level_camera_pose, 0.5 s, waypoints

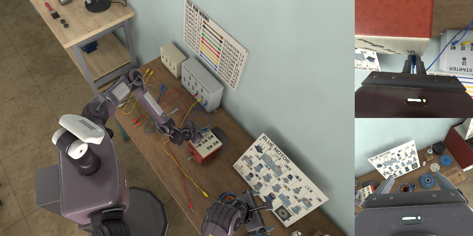R 301 993 177, 66 73 18, 26 0 -96, 110. L 155 1340 666, 76 52 40, -47 1 88, 11. Base. Camera 1520, 0 87 49, 100 0 0
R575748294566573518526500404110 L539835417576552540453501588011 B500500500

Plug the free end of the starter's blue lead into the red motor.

R576749295 L539837416574555539454500589000
